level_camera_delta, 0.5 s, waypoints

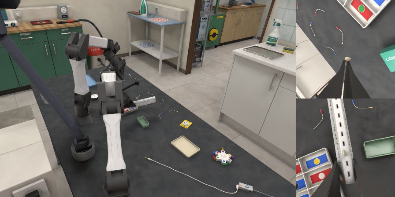R -63 641 962, 47 85 23, 42 1 -91, 27. L -147 603 1189, 60 80 -6, -70 56 44, 4. Camera 727, 2 53 85, 100 -3 0

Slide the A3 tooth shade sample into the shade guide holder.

R500500500500500500495 L565454428443478514499
